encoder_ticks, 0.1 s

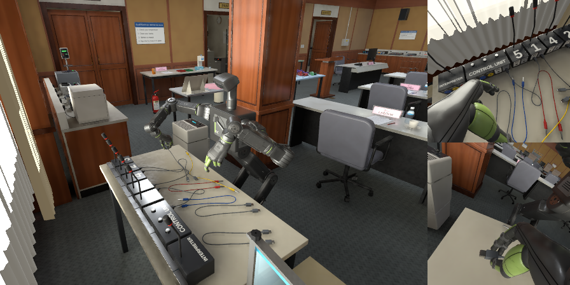R joints 102 62 -118 99 -66 105 48, 327 -377 867, -5 -16 -98, -98 19 2, 9, tips 14 32 125, 25 56 126, 6 57 125, -10 41 58, -21 40 52. L joints 71 77 -37 106 -78 101 -138, 380 344 1078, -33 -36 -87, -93 -1 36, 96, tips 15 12 123, 23 -106 124, 6 -106 125, -10 -40 66, -21 -39 60. Torso joints 366. Base. Camera 978 1203 1642, -51 -76 -40, -83 56 0
3204,2756,701,3170,1294,3240,2594,9,14,32,125,25,56,126,6,57,125,-10,41,58,-21,40,52,2861,2922,1631,3255,1159,3201,484,96,15,12,123,23,-106,124,6,-106,125,-10,-40,66,-21,-39,60,366,0,0,2048

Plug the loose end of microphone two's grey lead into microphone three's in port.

3222,2671,688,3154,1254,3275,2468,0,17,51,118,22,45,122,6,49,122,-11,42,57,-21,40,52,2865,2919,1632,3253,1159,3206,485,96,15,12,123,23,-106,124,5,-106,125,-10,-40,66,-21,-39,60,364,0,0,2048
